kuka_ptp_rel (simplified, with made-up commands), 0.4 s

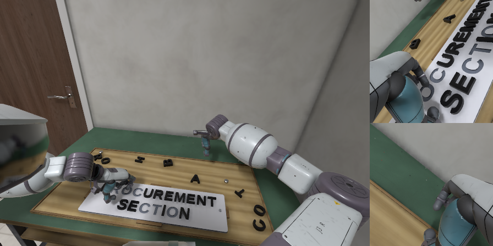R joints 97 61 -77 98 60 -62 42, 800 -357 122, 0 0 -100, 100 1 0, 26, tips 24 26 134, 25 91 135, 9 54 93. L joints 90 51 -84 131 48 -64 45, 556 45 49, 1 1 -100, -77 64 0, 29, tips 24 -24 133, 24 -93 135, 9 -54 92. Torso joints 498. Base. Camera 28 -204 689, 89 -4 -46, -2 -100 5

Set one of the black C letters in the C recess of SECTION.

R: PTP_REL {A1 0.16, A2 -0.03, A3 0.05, A4 0.21, A5 -0.10, A6 -0.24, A7 0.16}
R: GRIP(26.7)
L: PTP_REL {A1 11.26, A2 4.63, A3 -9.96, A4 -9.65, A5 30.84, A6 14.94, A7 -43.56}
L: GRIP(30.0)
